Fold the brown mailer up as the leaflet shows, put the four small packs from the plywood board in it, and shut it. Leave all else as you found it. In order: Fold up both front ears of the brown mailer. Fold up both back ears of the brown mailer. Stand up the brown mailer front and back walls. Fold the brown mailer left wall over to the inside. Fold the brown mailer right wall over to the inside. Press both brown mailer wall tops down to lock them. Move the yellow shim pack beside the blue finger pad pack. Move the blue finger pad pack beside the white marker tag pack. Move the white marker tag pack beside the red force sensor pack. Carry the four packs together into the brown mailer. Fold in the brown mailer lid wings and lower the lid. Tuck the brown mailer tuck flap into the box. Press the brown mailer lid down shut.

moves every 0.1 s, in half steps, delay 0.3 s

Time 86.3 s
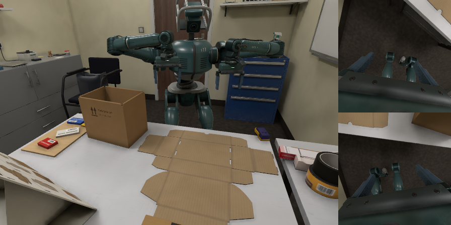C526 R490571486500600501400500493110e421526513 L570580488500600500400500493110e638535518

hold
R500494500 L500494500
R500482500e500482500 L500482500e500482500
R500464500e500464500 L500464500e500464500
R500450500e500454500 L500450500e500452500
R500448500e502454500 L500448500e500452500
R500452500e502454500 L500452500e500456500
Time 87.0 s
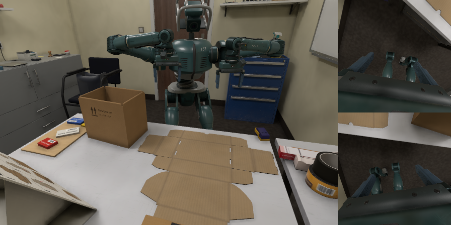C526 R490568486500600501400500493110e421525513 L570577488500600500400500493110e638534518

R500456500e500456500 L500456500e500458500
R500464500e500458500 L500464500e500460500
R500476500e498468500 L500476500e502468500
hold
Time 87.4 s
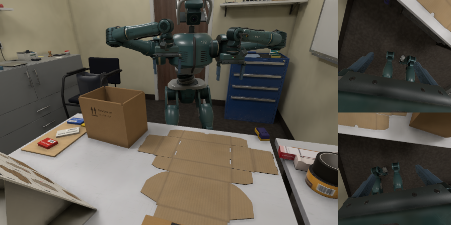C526 R490557486500600501400500493110e421515513 L570566488500600500400500493110e638524518

R500500500 L500500500
hold
hold
hold
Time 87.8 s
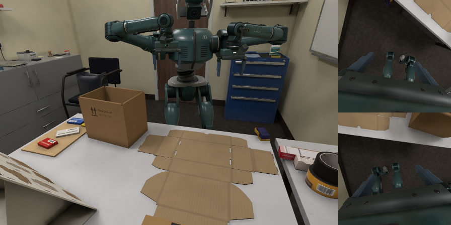C526 R490553486500600501400500493110e421508513 L570562488500600500400500493110e638518518

B501501499
B503504497
B507508494
B512512490
B517517487
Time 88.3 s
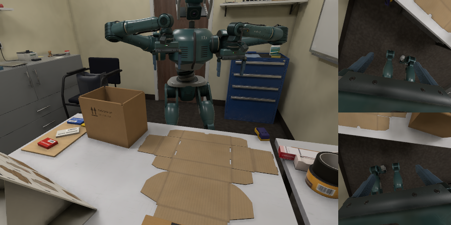C526 R490553486500600501400500493110e421509513 L570562488500600500400500494110e638518518

B521521484
B524525481
B528528477
B530531475
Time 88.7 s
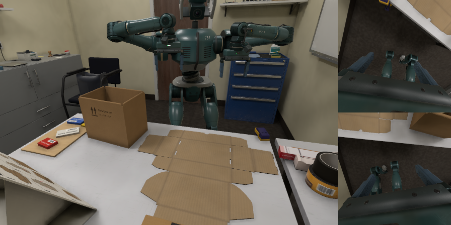C526 R494553481500600501400500497110e426509510 L574562480500600500400500497110e643518508

B533533473
B535535472
B536536471
B537537470
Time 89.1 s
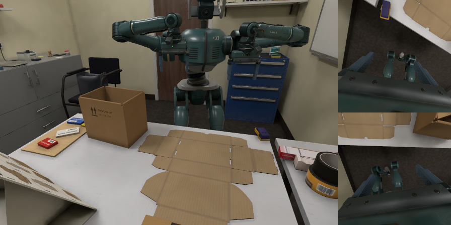C526 R500553473500600501400500503110e432509507 L579562467500600500400500504110e649518493

B538538470
B538538470
B536537470
B535535471
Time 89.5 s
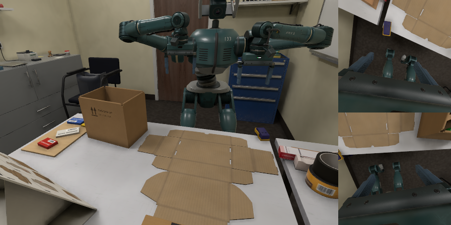C526 R506553462500600500401500512110e442509502 L585562449500600500401500512110e657518469

B534534472
B531531475
B528529477
B525525480
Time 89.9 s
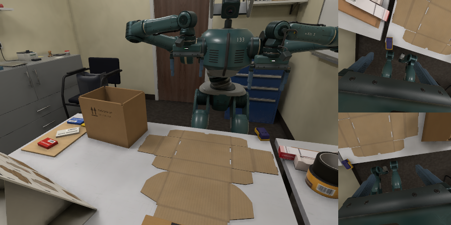C526 R512553449500600501402500520110e452509495 L590562430500600500402500521110e663518443

B522522483
B518518486
B514515488
B509510492
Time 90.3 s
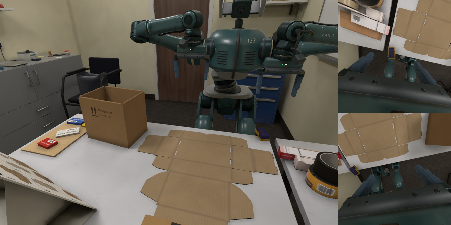C526 R516553439500600501404500527110e459509489 L592562415500600500404500527110e666518423

B504505496
hold
hold
hold
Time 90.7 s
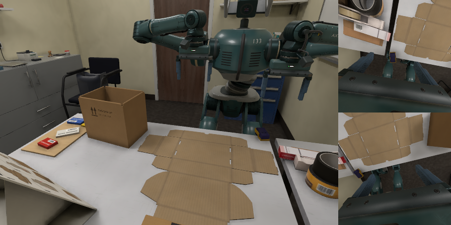C526 R518553435500600501404500530110e463509485 L593562408500600500405500530110e667518412

hold
R483542506500498498460 L479534511500502502460
R463584512500496498460 L458570523500502504460
R451604514500496496464 L449586528500502502460
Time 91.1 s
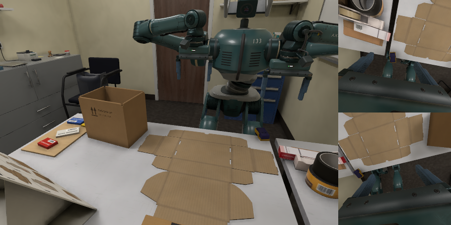C526 R518553435500600501404500530110e463509485 L593562408500600500405500530110e667518412

R453600514498496496500 L451584528500502504467
R456600515498496496500e477546547 L453584528
R456602515498496496500e483540544 L451584528500502504500
R456602515498494496500 L451584528500502504500
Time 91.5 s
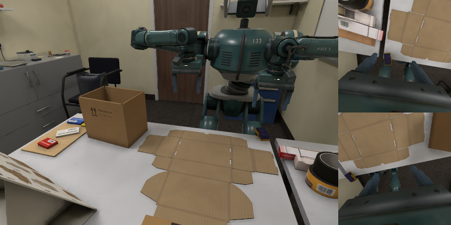C526 R510570437502600500404502527082e458517491 L585576413499600500405499531087e662523409

R457600515 L455586528501504506500
R463604512498496498500 L462590523e465548496
R473602507498496498500 L472588515500502504500e472546499
R485586506500496498500 L485576508e484540502
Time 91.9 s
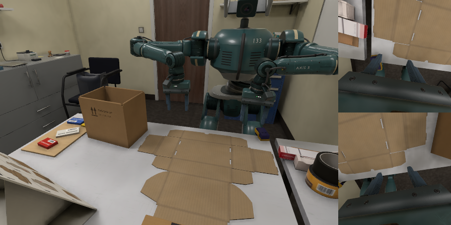C526 R501592441505600499403505523068e454526500 L575594419496600501406496533068e652532406

R494560503 L496556502e494530503
R500532500 L500530500e498514502
Le500502500
R500500498 L500500500
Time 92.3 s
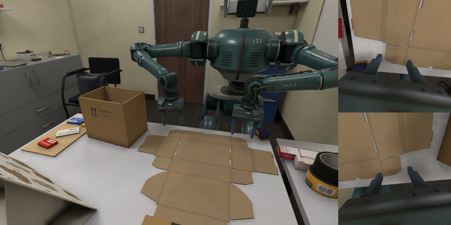C526 R496611443507600499402507521068e453534504 L570611421494600502406494534068e646542406

hold
R500502498 L502502500
R506518497 L504518498
R509536495 L505534495
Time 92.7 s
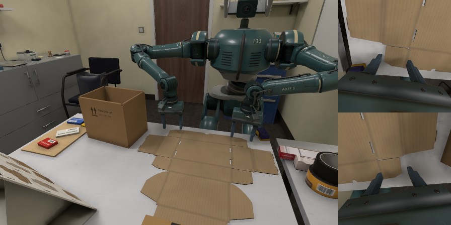C526 R496614443507600499402507521068e453535503 L570614421494600502406493534068e645544406

R507536495 L503534496
R502524498 L502522500
R500510500 L500514500
hold
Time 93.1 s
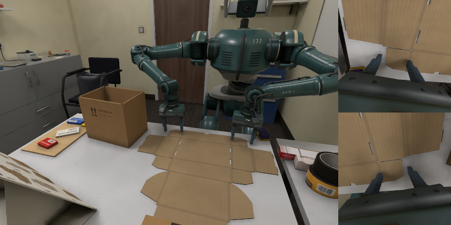C526 R497619442506600499402507521068e454536501 L570618421494600502406493534068e646545406

hold
R500508500500500498500
R500510500
L500512500
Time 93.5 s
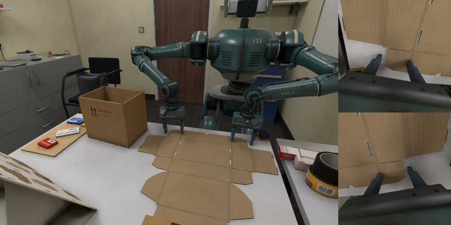C526 R498620442506600498402506521068e454537500 L570619421495600501406495534068e645546406

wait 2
R504508498500500498500 L494508503
R510506497500500500500 L488504503502500502500
R516504496 L484504504500500502500
R519504494500498500500e504496481 L481502506500500502500
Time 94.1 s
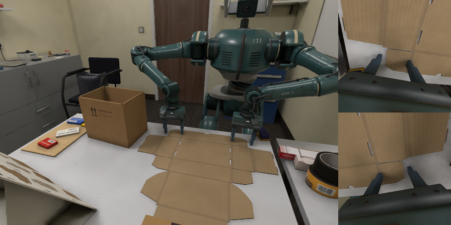C526 R498620442505600499402505521069e454537499 L570619421495600501406495534068e645546406

R516502496500500502500 L485502506500500500500
R508502497500500504500 L492500501498500500500
L492490501487500508500
L490476501476498515500
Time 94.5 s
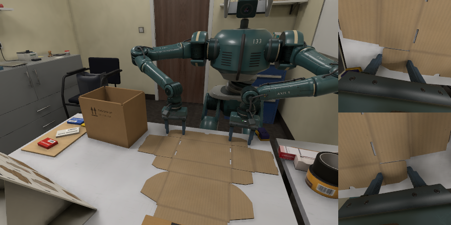C526 R500620441503600500402503521068e455537497 L568619422497600501406497534069e642547406

L486464504479494525500
L482458502490492533500e542486501
L480464502500494532500
L480472504503496528500
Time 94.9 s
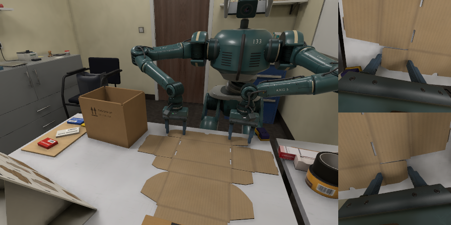C526 R500620441501600500402501521069e455537495 L568616422492599489406496533070e642545406

L480480504507496523500
L478482505509496523500
L471482508511498529500
L461484511514502535492
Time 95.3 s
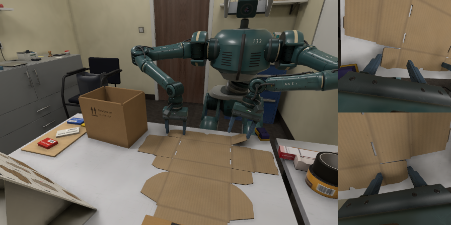C526 R500620441501600500402501521069e455537495 L565609422473595487407477528069e650544406

L455492511516504534500
L453498512520506532487
L457506513521510528500
L461512511521510524492
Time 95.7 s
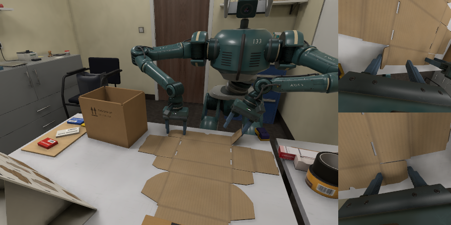C526 R500620441502600499402502521069e455537495 L559606424454589496413456525061e656547408

R502502502499500494500 L467520508518510518500
R500502502497500490500 L472526505516508514495e488518503
R496502502 L482532504
L488532503502502504500
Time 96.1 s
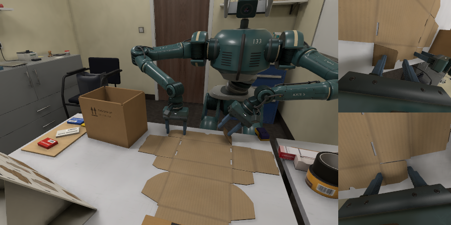C526 R500620441502600499402502521069e455537495 L550607426439578512425438522045e658553410

R502506500502500502500 L494522503
R508504499500500504500
R510492499487500506500 L500510502
R512478497472500503500
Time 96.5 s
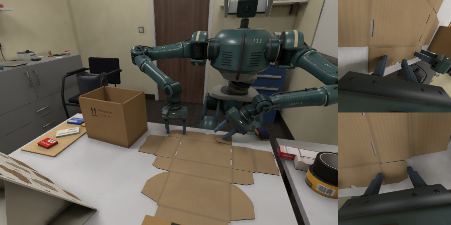C526 R500620441506600498402506521068e455537497 L546612427435574518429433521039e656557411

R514464496469504490500
R515458494473508477500
R517464494483508474500
R517474494491506475500
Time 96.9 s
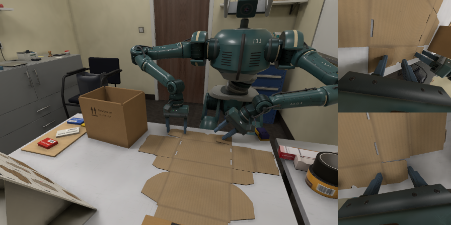C526 R501618441502599486402505521071e454536500 L546612427435574518429433521039e656557411

R519480494495504476500
R521482493495502474500
R531484490494500470500
R541484487496498466497
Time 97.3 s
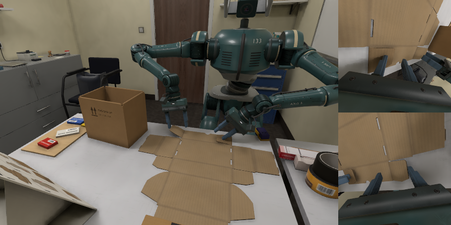C526 R503611440516595475406523526070e453535511 L546613427435574518429433521039e656557411

R551490486501496474500
R554500483506494483492
R552508484513492490500
R547516486515492494492e510500432
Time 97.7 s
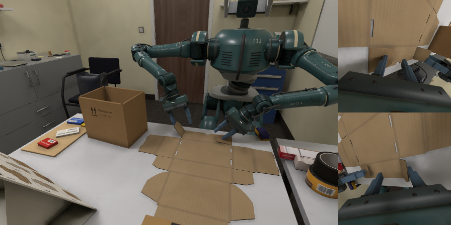C526 R510607438535590473413542525066e452536514 L546612427435574518429433521039e656557411

R537524490513494494500
R529530490511494495495
R519534494508496497500
R512530497 L500506502502500496500
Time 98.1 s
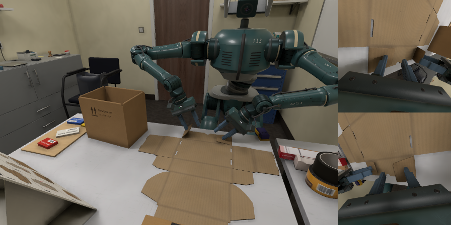C526 R520609435542589483414545525051e454537503 L546612427435574518429433521039e656557411

R496496500500500502500 L504488500496500484500
R481462506500500504497 L514466496492500471500
R461452511501500508500 L529456490490500465500
R449462514503500512497 L545464489490500463500
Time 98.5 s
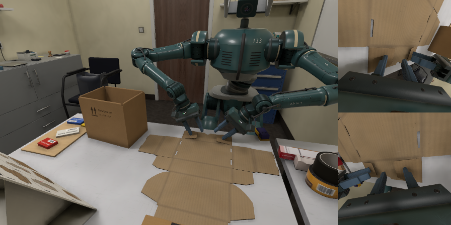C526 R524615434544589488414545525045e456539495 L546612427437576518427434521039e655557411

R447476514506500517500 L549478486492500463500
R453490514506500519500 L543490489492500467500
R471498508504500514500 L525498491493498479500
L510500497497500490500
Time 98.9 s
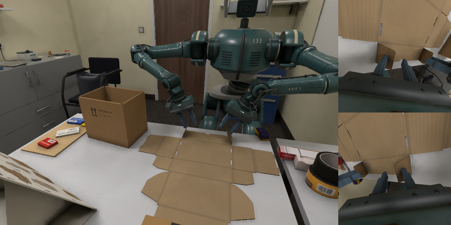C526 R515606436537592489411539526040e454535501 L554605425458590512413457525040e651547407

hold
hold
hold
hold
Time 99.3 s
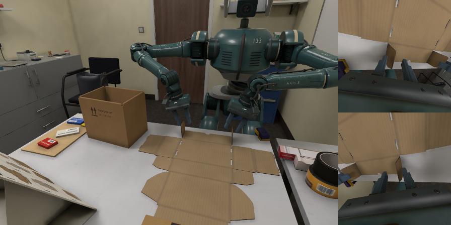C526 R510606438530595491409531526040e454534503 L558604424471595508409469526040e648541406

R484502466500498504528 L497504462500502496528
R468504431503498510500e515492444 L497506422497502490500e481486496
R460506414504498514500e518488429 L495506404497502488500
R458506416504496514500 L495506404494504487500
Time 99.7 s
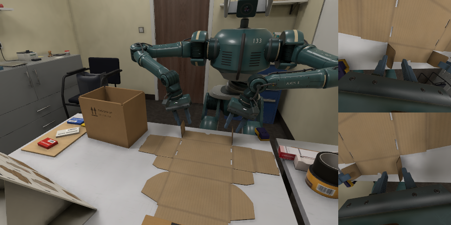C526 R510606437529595492408531526040e454534503 L558604423471595508409470527040e648541406

R458504418501496512500 L497504406494504487500
R458506418501498512500 L497506406494504487500
R458508418502498514500 L497508406495504489500
R458510418504496514500 L497512408495504489500
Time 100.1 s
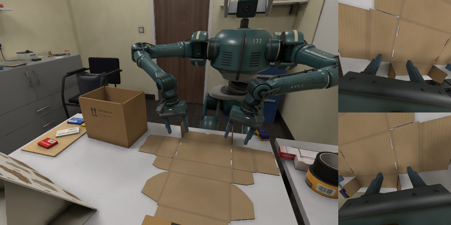C526 R501607419521598495405522524068e457532489 L557605403480598506407479530068e643539405

R455520423504496514500 L501520409495504489500
R453528429501498512500 L504528415495504489500
R459530446499498508500 L508530433495502491500
R469526463 L506524453
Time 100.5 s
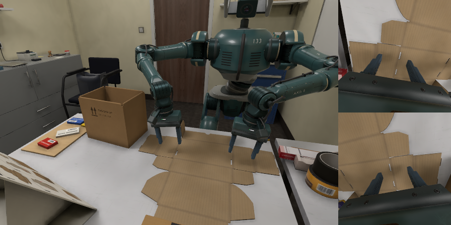C526 R492609402512599498403512522068e464534475 L556607384488599504406488533068e634540405

R484514482500500504500 L505514475
R495506495500500502500
hold
L500500500
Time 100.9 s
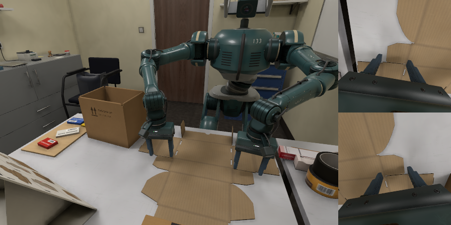C526 R484614392508600498403508521068e472538465 L557613371493600502406493535068e625543407

R500504500 L498504500
R500520498 L498518500
R500538498 L496532502e488510503
R500538498 L496532502
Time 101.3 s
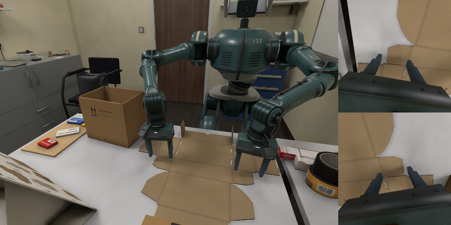C526 R484615392507600498402507521068e473538465 L557613371493600502406493535068e624544407

R500524500 L498522502
R500512500
hold
hold
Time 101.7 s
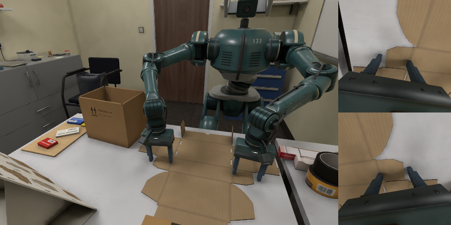C526 R484620392507600498403507521068e474541463 L556618371493600502406493535068e623545408

R506508499500500500500 L494506501
R512506497 L488506501502500498500
R516504496500500500500 L484504504500500498500
R521504493500500500500 L480504504500500498500
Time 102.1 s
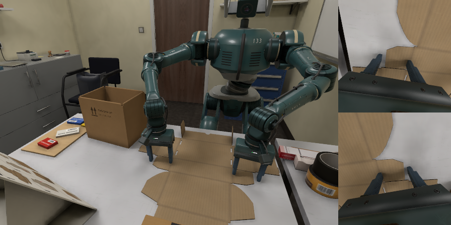C526 R484620391506600498402506521068e474541463 L556619371493600501406493535067e622546408

R518502496500498500500 L486502504500500498500
R512500497498498500500 L494502501498500496500
R510490497484500502500
R512476497472502501500e461470541
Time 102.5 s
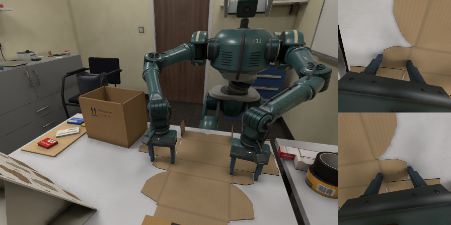C526 R486620391503600499402503522069e475541462 L554619372497600501406496534067e619546409

R515462494468504488500 L494504503500500500500
R517458492473506475500
R519466492483506472500
R519476494491506475500
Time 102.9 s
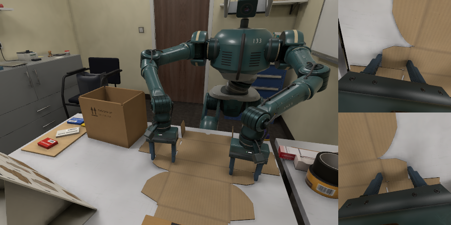C526 R487617391501599486403504523070e471538466 L554619371498600500406498534068e617546409

R519480494495504476500
R523484493495502476500 L494504503
R533484490494500470500
R543484489496498466497
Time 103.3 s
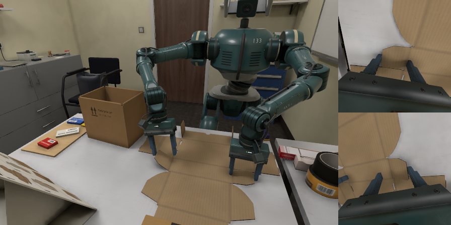C526 R489611390516595475406523526069e465537474 L554619371499600500406499534068e617546409

R549492486501496474500
R554500483506494483492
R553508486511494491500
R545516487515492494492
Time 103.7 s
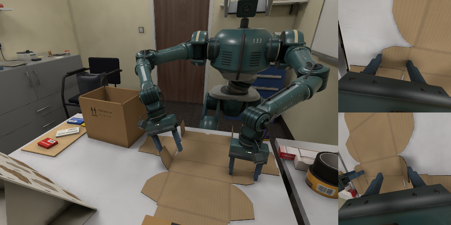C526 R496607388535589472413542526066e465540475 L554619372498600500406498534068e617546409

R537526490516492496500 L498504502503502506500
R531532490512494497495 L500504502503502510500
R519534494506496497500
R512532497 L502504500
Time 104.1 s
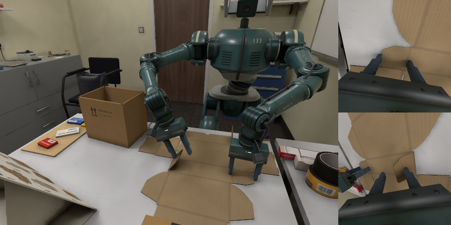C526 R506609385542589483414545525051e470542468 L553619372498600500406498534068e617546409

R506522497 L498504502500500498500
L492502503498500496500
L490492503486498502500
L488476503475498511500
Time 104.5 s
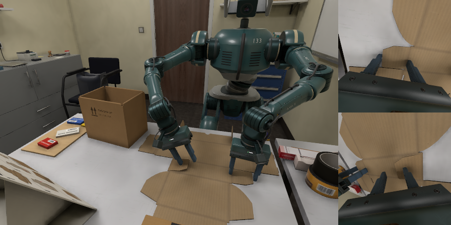C526 R509615384544589487414546525045e476546462 L553619372494600501406494535067e619546409

L486462504479494525500
L482458504490492533500
L480466504500492532500
L480474504505494526500e532496496
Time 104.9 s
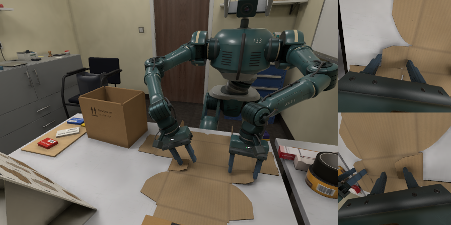C526 R509615384543589487414545525046e476546462 L553616372491599489406496534069e623544408

L480482504509496523500e522498497
R504508500500500498500 L477482507509498523500e520506500
L469484510511500529500e520518502
L459486511514502535492
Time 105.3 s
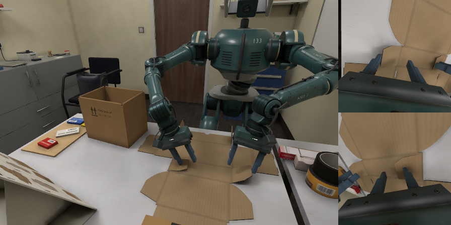C526 R509615383543589487414545525046e476546462 L551609372473595487407478528069e634542406

L453492512518504534500
L453496512520506530484
L455506513521508528500
L461514511521510524492
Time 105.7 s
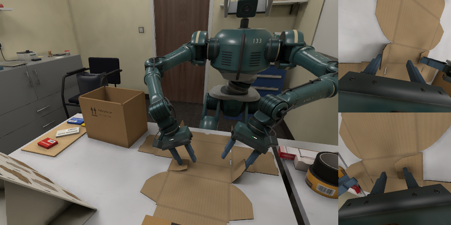C526 R509615383543589487414545525046e476546462 L544606374454589496414456525063e637545406

L467524508520510518500
L471528508516508512496
L481534506509506507500
R502504500 L488528503502502500500
